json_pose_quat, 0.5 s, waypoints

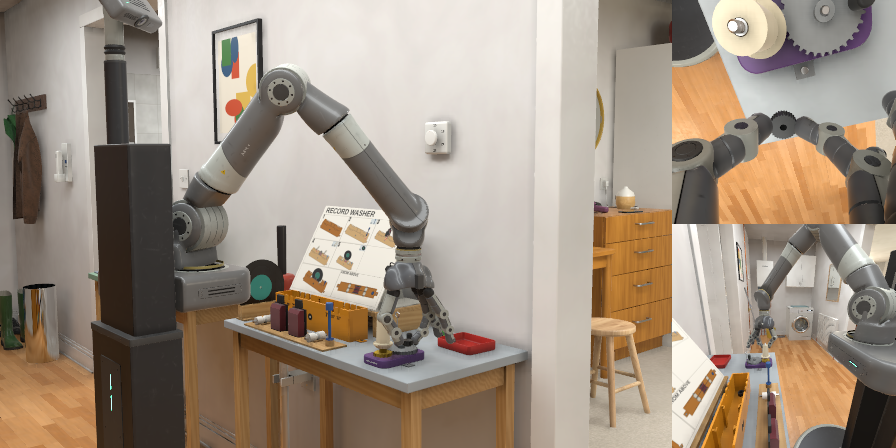R 401 -363 84, -1 1 -100, 95 -32 -1, 19, tips 0 -23 176, 30 95 176, 0 20 178, -30 94 177. Camera -768 -1559 501, 62 78 -9, 78 -63 -1
{"arm": {"position": [0.401, -0.363, 0.084], "rotation": [0.005, -0.813, -0.583, 0.000], "gripper": 0.019, "thumb": [0.000, -0.023, 0.176], "index": [0.030, 0.095, 0.176], "middle": [0.000, 0.020, 0.178], "ring": [-0.030, 0.094, 0.177]}}

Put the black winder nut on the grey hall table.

{"arm": {"position": [0.400, -0.367, 0.034], "rotation": [0.000, -0.885, -0.465, -0.002], "gripper": 0.005, "thumb": [0.000, -0.017, 0.174], "index": [0.030, 0.096, 0.176], "middle": [0.000, 0.011, 0.175]}}
